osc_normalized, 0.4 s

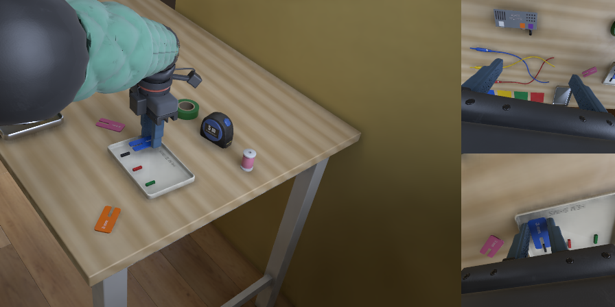R 775 -237 31, 0 0 -100, 10 -99 0, 29. L 799 117 244, 0 0 -100, 0 -100 0, 110. Camera 428 -930 635, 49 60 -63, 83 -53 15

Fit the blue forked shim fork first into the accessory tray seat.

[-0.008, -0.001, -0.071, 0.000, 0.000, 0.000, 1.00, 0.000, -0.001, 0.000, 0.000, 0.000, 0.000, -1.00]
